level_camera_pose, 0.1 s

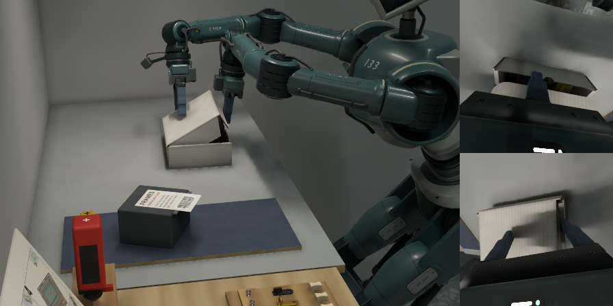R -139 616 1821, 4 95 -32, -15 33 93, 98. L -17 630 1801, -15 99 -1, 14 1 -99, 0. Base. Camera 1505, 0 38 93, 100 1 0
R465654705504595468485533593098 L496657700485599499514501401000 B500500500

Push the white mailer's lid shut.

R465657705505594467485534593100 L495658700486599499514501401000
